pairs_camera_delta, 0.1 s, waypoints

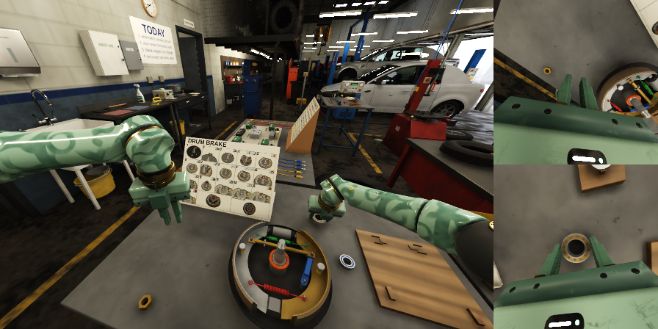R 289 209 655, 9 64 76, 97 11 -21, 52. L -185 134 413, 0 85 52, 97 -12 20, 16. Base. Head 14 31. Camera 1395, 0 -86 -51

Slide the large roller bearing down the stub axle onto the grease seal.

R: position x=+0 y=-10 z=-6 rotation rx=+0.4 ry=+0.3 rz=+0.5 grip=-10 | L: position x=+0 y=-1 z=+0 | base forward=+0 left=+0 turn_left=+0.1
